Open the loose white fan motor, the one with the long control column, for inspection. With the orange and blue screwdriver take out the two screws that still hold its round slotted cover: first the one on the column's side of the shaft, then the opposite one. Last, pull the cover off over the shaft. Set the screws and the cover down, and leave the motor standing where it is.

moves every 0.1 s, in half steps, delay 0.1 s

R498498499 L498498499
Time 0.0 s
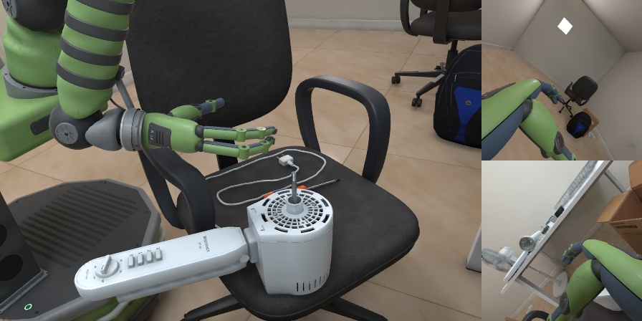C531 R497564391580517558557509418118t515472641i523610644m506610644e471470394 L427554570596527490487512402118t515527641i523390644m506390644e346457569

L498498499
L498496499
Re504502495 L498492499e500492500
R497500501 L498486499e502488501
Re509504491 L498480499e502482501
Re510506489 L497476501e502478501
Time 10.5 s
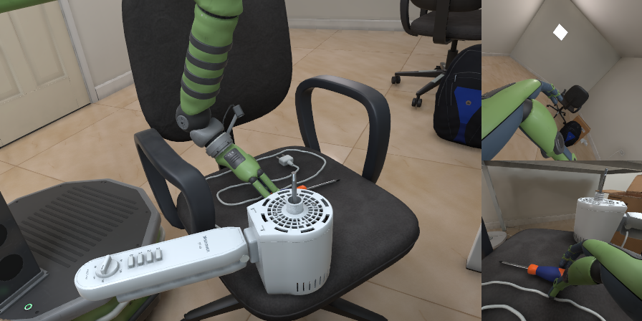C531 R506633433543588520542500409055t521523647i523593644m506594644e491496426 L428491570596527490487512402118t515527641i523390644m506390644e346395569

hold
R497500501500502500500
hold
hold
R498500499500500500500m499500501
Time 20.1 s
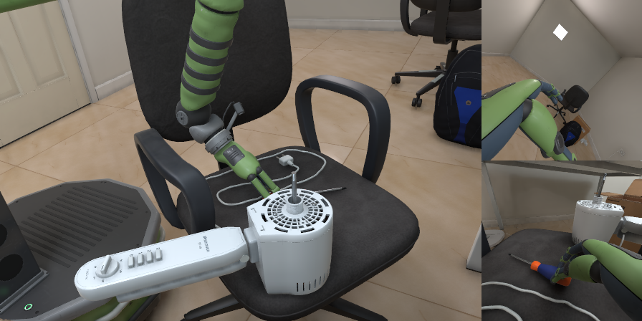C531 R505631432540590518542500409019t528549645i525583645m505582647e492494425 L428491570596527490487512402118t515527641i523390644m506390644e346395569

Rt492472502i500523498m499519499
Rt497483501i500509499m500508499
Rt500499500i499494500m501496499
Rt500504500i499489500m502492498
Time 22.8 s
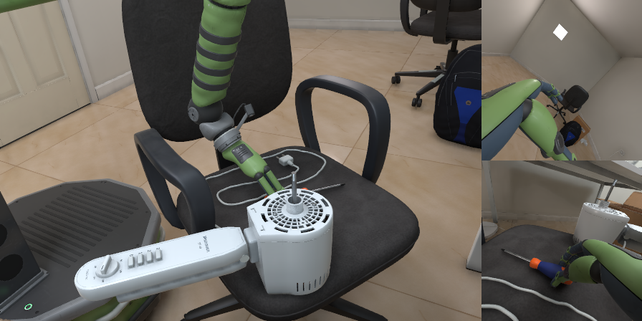C531 R507633432532594509543494410023t524544646i525585645m506580645e493493430 L428491570596527490487512402118t515527641i523390644m506390644e346395569

Rt503542485m500484497
Ri498477497
hold
hold
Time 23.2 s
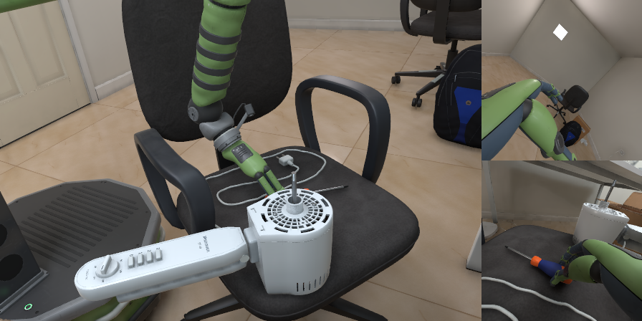C531 R507633432532594509543494410022t527546646i524587645m506580646e493493430 L428491570596527490487512402118t515527641i523390644m506390644e346395569

R498470499
R498438499
R501400498499498502500
R502374496497496505500e531382486
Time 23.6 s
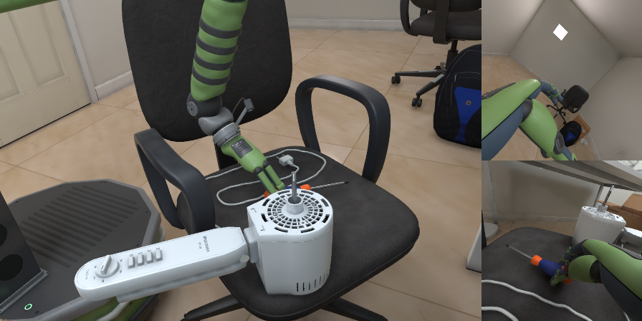C531 R507628432532594509543494410022t527546646i524587645m506580646e494490430 L428491570596527490487512402118t515527641i523390644m506390644e346395569

R504358493493492514500e530356488
R503350488487486522500e527336500
R506348483482480533500
R508350479477474542500
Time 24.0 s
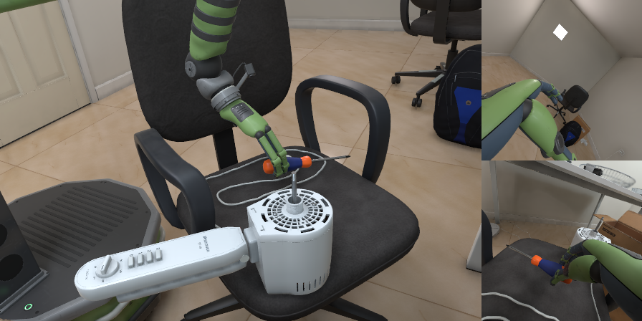C531 R507607431524597506548494412022t527546646i524587645m506580646e499469429 L428491570596527490487512402118t515527641i523390644m506390644e346395569

R511350477473470547500
R511352477472468549500
R510352474471468550500e472326553
R510354474470468552500e460338550
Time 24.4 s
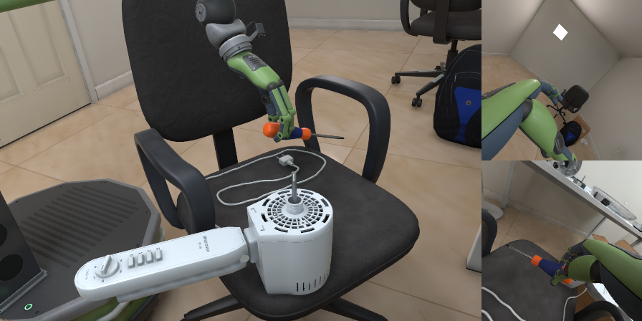C531 R507584426499600494562496422022t527546646i524587645m506580646e500440435 L428491570596527490487512402118t515527641i523390644m506390644e346395570

R509358469468468551500e456356545
R506364461466468550500e453378542
R500374445464468547500e457402533
R494386430460468545500e463426522
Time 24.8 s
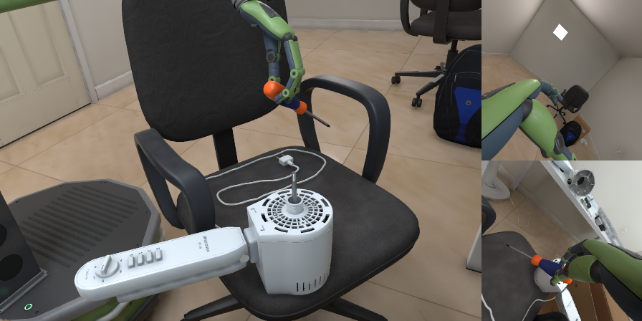C531 R508561420475593474575502434022t527546646i524587645m506580646e493416442 L428491570596527490487512402118t515527641i523390644m506390644e346395569

R489400412457468543500
R486412402456468541500
R484418392454468540500
R481424388453468537500
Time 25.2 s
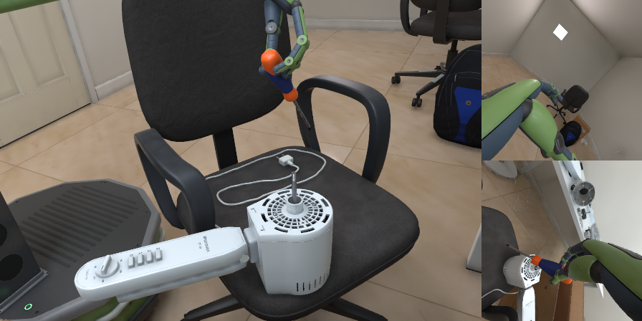C531 R506545405462577449585507447022t527546646i524587645m506580646e488405445 L428491570596527490487512402118t515527641i523390644m506390644e346395569

R479428387453466537500
R478440389455464534500
R478474400459458529500e521536494
R479514416464454523500e538568494
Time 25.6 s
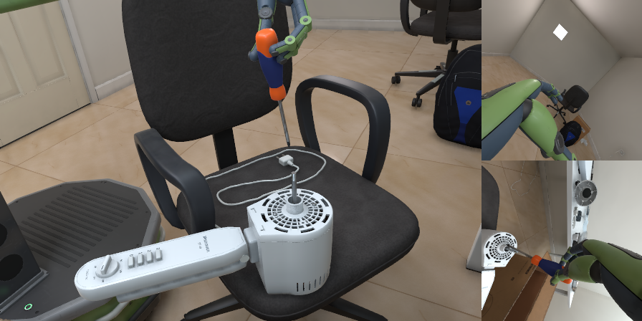C531 R503533386461553425591513461022t527546646i524587645m506580646e487404445 L428491570596527490487512402118t515527641i523390644m506390644e346395569

R481554444475454515500e549594495
R486578469488458507500e548606497
R489582486496466503500e540600495
R492570494500474500500e530584493
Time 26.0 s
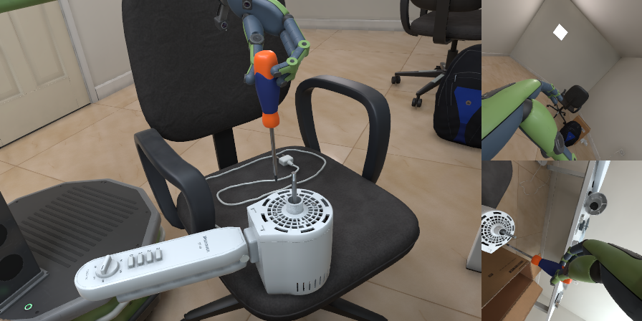C531 R501540376477539411597517482022t527546646i524587645m506580646e494416444 L428492570596527490487512402118t515527641i523390644m506390644e346395569

R495546497
hold
hold
R497500501500498500500
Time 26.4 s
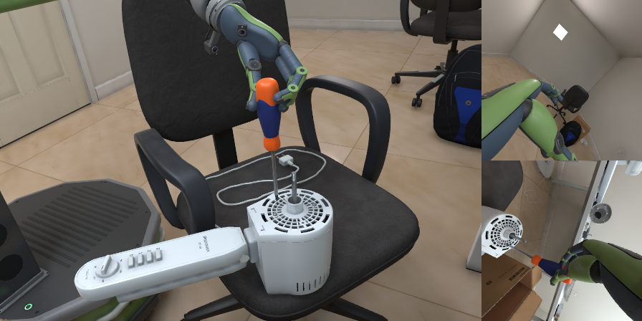C531 R501548375485539409598517491022t527546646i524587645m506580646e497426444 L428491570596527490487512402118t515527641i523390644m506390644e346395569

hold
hold
R497514501496500503500
R496526503496498505500
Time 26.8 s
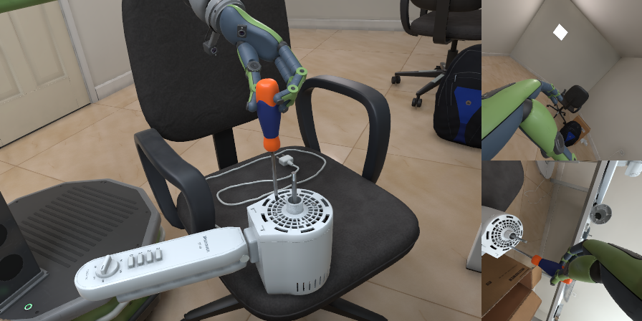C531 R501548375485539409598517492022t527546646i524587645m506580646e498427444 L428491570596527490487512402118t515527641i523390644m506390644e346395569

R496528503496498505500
hold
hold
hold
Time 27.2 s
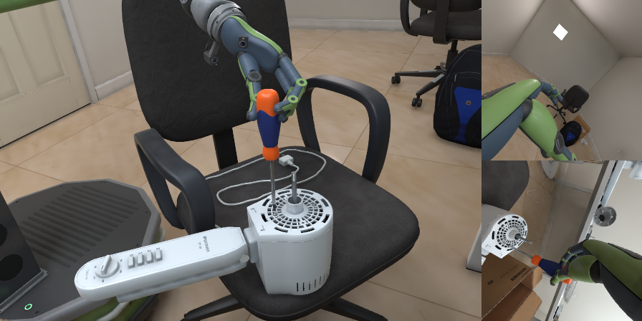C531 R501552376485537408598519492022t527546646i524587645m506580646e499432445 L428491570596527490487512402118t515527641i523390644m506390644e346395569

hold
R498498499
R498500499
R498502499
R498504499
R498506499
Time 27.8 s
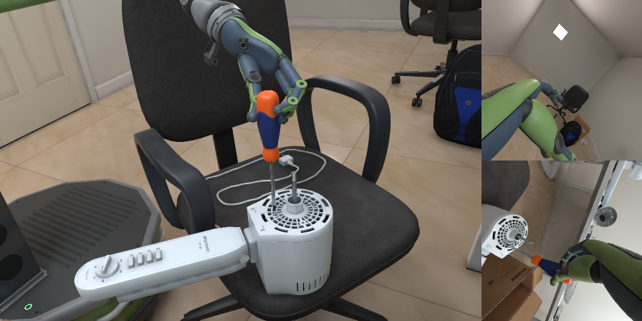C531 R501552376485537408598519492022t527546646i524587645m506580646e499432445 L428491570596527490487512402118t515527641i523390644m506390644e346395569

R498506499
R498506499
R498504499
R498504499
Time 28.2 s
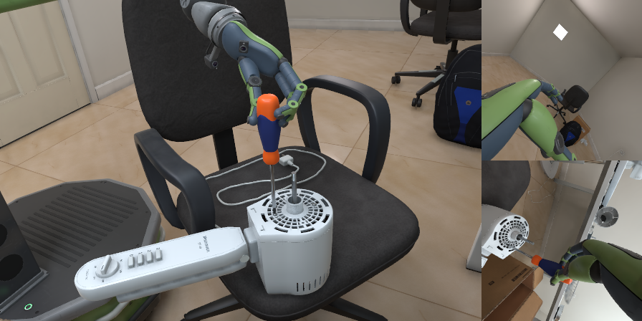C531 R501554376485537408598519492022t527546646i524587645m506580646e499434445 L428491570596527490487512402118t515527641i523390644m506390644e346395569

R498498499
hold
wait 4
R497494501
R497492501
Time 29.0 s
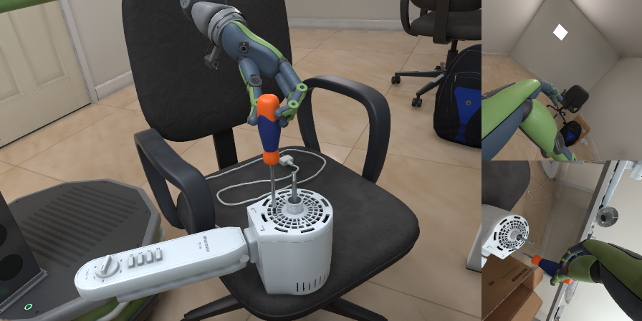C531 R501554376485537408598519492022t527546646i524587645m506580646e499434445 L428491570596527490487512402118t515527641i523390644m506390644e346395569

R497492501498502499500
R497496501
R497502501
R498506499
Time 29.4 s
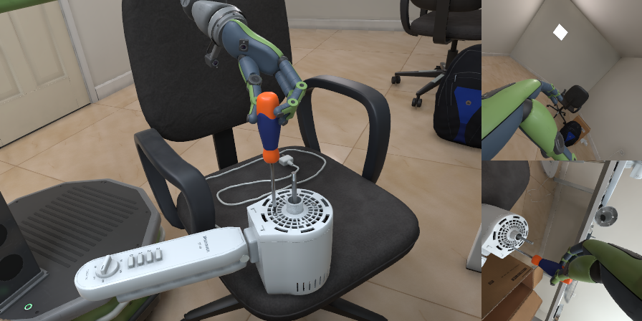C531 R501553376485536408598519491022t527546646i524587645m506580646e499433446 L428491570596527490487512402118t515527641i523390644m506390644e346395569

R496506498500498500500
R495506497500496500500
R495508497500494500500
R495508497500494500500
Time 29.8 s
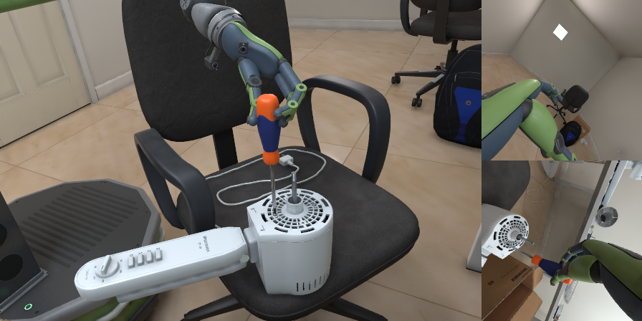C531 R501554376486536408598519492022t527546646i523587645m506580646e500434446 L427491570596527490487512402118t515527641i523390644m506390644e346395569

R495508497
hold
hold
hold
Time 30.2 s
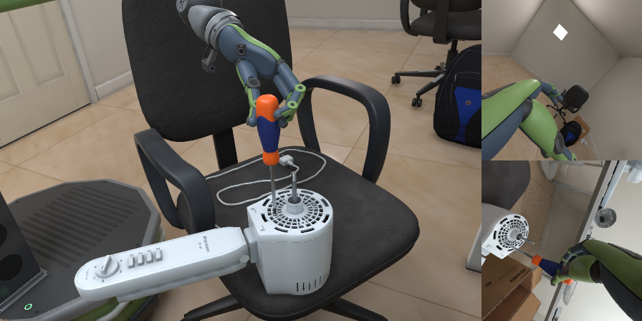C531 R501554375488536407598518494022t526546646i523587645m506580646e500436446 L427492570596527490487512402118t515527641i523390644m506390644e346395569

R496506498501490503500
R493508496501480503500
R491508496501472503500
R491508496501468503500
R491508496501466503500
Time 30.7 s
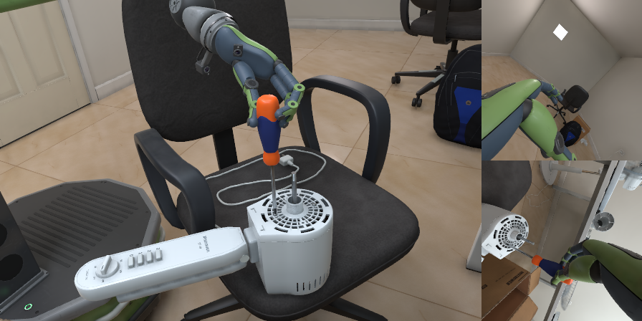C531 R501554375495535407598518501022t526546646i523587645m506580646e500437445 L428492570596527490487512402118t515527641i523390644m506390644e346395569

R492508494501466503500
R492506494501468503500e503526479
R492506494503468504500
R492506494501468503500
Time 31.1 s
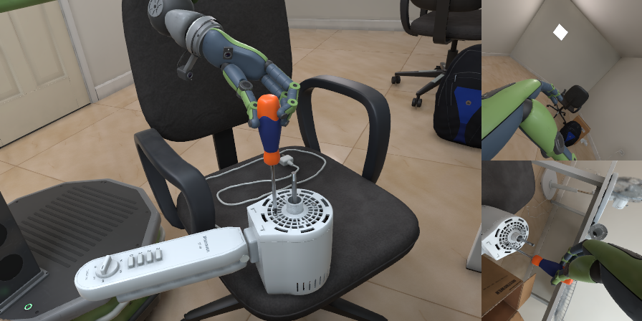C531 R501554374512535407597517519022t526546646i523587645m506580646e501441443 L427491570596527490487512402118t515527641i523390644m506390644e346395569

R495506493501466503500
R495508493501468503500
R495506493500468504500
R495506493501468503500
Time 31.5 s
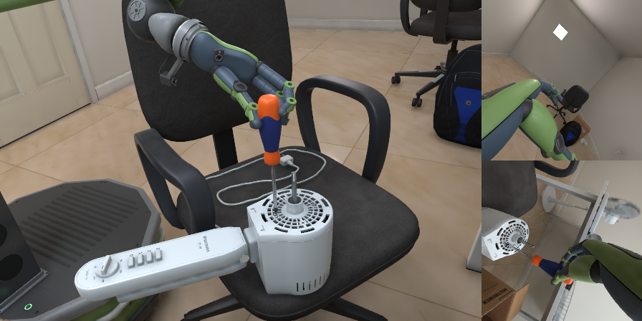C531 R502554373526535410593517533022t526546646i523587645m506580646e501446440 L427491570596527490487512402118t515527641i523390644m506390644e346395569

R495508493501466503500
R493508492501466503500
R495506493501466503500
R495506493498468504500
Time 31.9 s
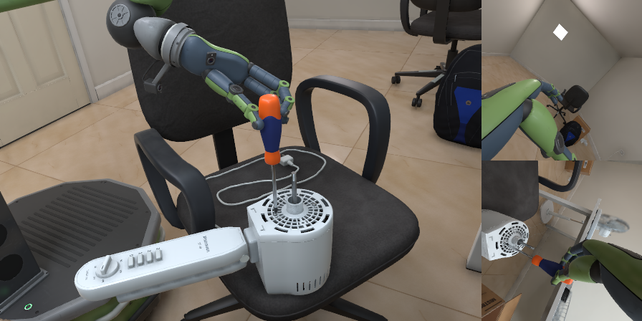C531 R502554372543536417584518551022t526546646i523587645m506580646e501451437 L427491570596527490487512402118t515527641i523390644m506390644e346395569

R497506492498468504500
R497508492498468504500
R497508492501468503500
R497508492501468503500
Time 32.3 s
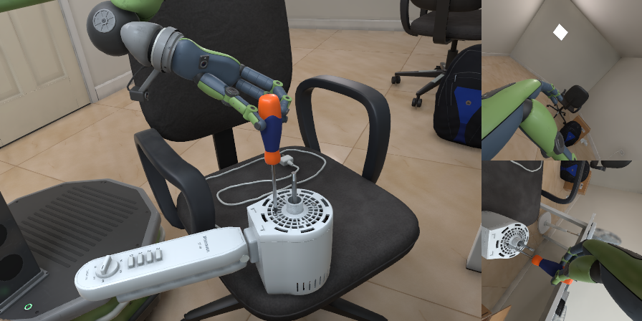C531 R503554371556535425574518564022t526546646i523587645m506580646e501457435 L427491570596527490487512402118t515527641i523390644m506390644e346395569

R496506494501468503500
R499506493499466502500
R499506493499466502500e494542481
R499508493499466502500e492528467
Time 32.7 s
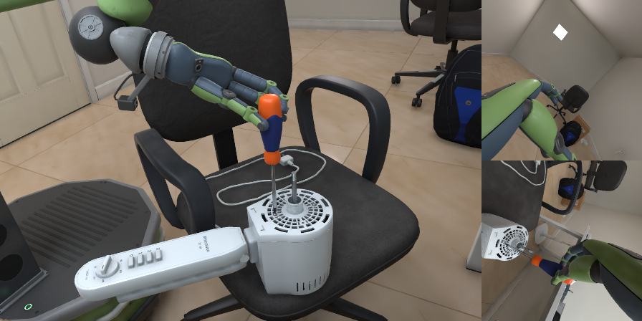C531 R504554371568536436562518576022t526546646i523587645m506580646e501462432 L428491570596527490487512402118t515527641i523390644m506390644e346395569

R499506493499468502500e489514454
R499506493499468502500e487502445
R499508493499468502500e487498445
R501506494499468502500e486496446
